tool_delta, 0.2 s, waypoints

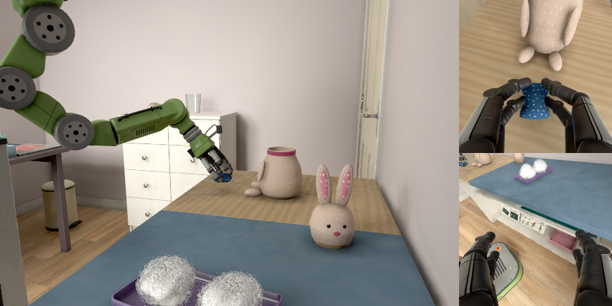R -554 253 291, 77 58 28, 31 5 -95, 126, tips 18 -74 147, 18 74 147, -18 74 147, -18 -74 147. L -17 272 1062, 63 78 -4, -6 0 -100, 15, tips 18 16 146, 18 -15 146, -18 -22 148, -18 22 148. Base. Camera 334, 0 19 98, 100 1 0

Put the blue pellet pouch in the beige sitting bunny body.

R500500500 L540502472503502497503t500501500i500498501m500503499r500497499 B500500500
